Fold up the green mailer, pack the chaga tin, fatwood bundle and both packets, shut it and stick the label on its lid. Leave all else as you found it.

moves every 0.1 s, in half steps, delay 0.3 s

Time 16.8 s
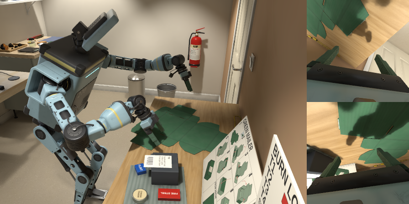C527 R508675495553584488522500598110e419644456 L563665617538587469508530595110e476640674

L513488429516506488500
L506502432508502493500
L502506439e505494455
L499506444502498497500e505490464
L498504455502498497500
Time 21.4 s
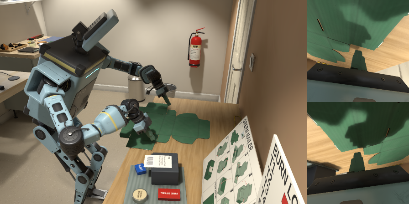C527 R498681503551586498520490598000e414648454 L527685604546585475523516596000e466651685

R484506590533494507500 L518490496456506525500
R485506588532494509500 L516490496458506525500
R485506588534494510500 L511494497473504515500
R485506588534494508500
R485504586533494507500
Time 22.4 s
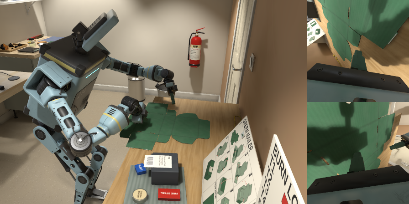C527 R489682551534576555517438576000e419663468 L533683602516568428516570570000e462654687

hold
R503500499 L503500499 B499500500
R507500499 L506500497 B497500500
R510500499 L509500496 B495500500
R511500497 L511500497 B494500501
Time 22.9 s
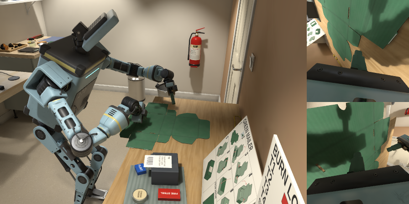C527 R488682553533575557517436575000e419664468 L533683602516568428516570570000e462654687

R515500495 L516500496 B492499501
R520500493 L522500494 B490499501
R523500492500502500500 L523500492 B489499501
R524500495 L525500493 B488500501
R526500494 L527502493 B486500501
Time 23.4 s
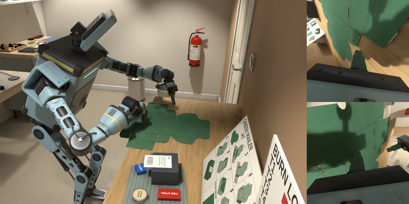C527 R488683553533575557516436575000e417663470 L534683602516568428516570570000e461654685

R527498493e512488502 L530500492 B485499501
R528498491 L530498492 B485499502
R529500489 L531498490 B485499502
R532502493 L531502490500502500500 B484499501
R532500493500502500500 L531500490 B484500501
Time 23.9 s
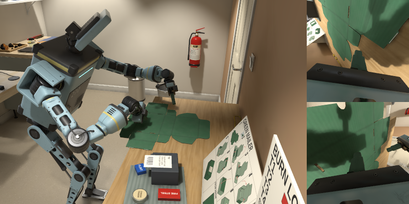C527 R488682553534575557516436575000e414662473 L534683602516568428515570570000e458653680

R528500491 L531498490 B485500502
R528500491 L530500492 B485499502
R528500491 L530502492 B486499501
R526500492 L528500491 B487499501
R524500495 L525500493 B488500501
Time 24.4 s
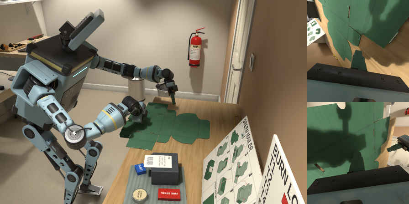C527 R488682553533575557517436575000e410660477 L533683602516568428516570569000e455651673

R521500496 L522500494 B489500501
R518498496 L519500495 B491500501
R515500495 L516500496 B492499501
R512502495500502500500 L512502495 B494499500
R508500498 L508500498 B496500500
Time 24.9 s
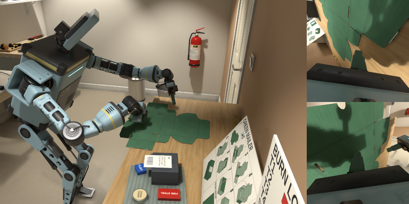C527 R488682553533575557517436575000e407658482 L533683602516568428515570570000e452647666

R505500499 L505500499
hold
hold
hold
hold
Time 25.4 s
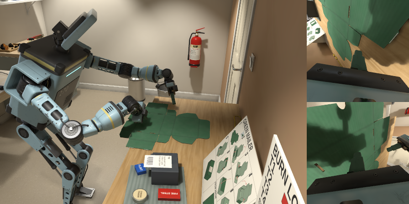C527 R489682553534575557517436575000e405658483 L534683602516568428515570570000e450645663

hold
hold
R475504507 L497518498
R451506513 L494534499500502500500
R441508515 L494526499
R443510516
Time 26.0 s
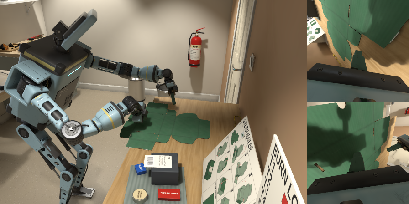C527 R488682553534575557517436575000e405658483 L534683601516568428515570570000e450645663

R450518515500500500500
R462526510
R479524504
R495516501500500500500
R500516500
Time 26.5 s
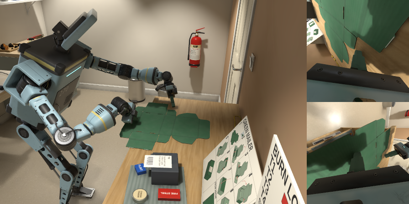C527 R473686557534575557517436575000e398663479 L533687601516568428516570570000e450647662

R502518501
R503516499
R503514499 L499502497
R502510501 L496502479
L492504458
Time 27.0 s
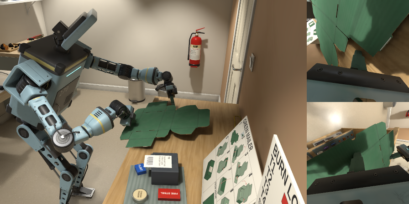C527 R472691557534575557517436575000e395665478 L533687601516568428516570570000e450647662

L489504450
R500498500 L490506453
R498486499 L494504471
R502470501
R532452504
